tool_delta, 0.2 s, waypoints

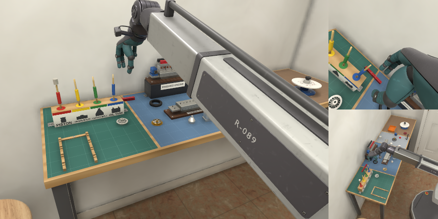R -132 275 809, -3 100 1, -57 -3 82, 47, tips 15 16 122, 24 78 123, 6 79 123, -9 32 78, -18 32 70. Base. Camera 475, 2 48 88, 100 -4 0

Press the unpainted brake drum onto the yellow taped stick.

R356461506502500490501t500500500i500500500m500500499r500500500l500500500 B500499500
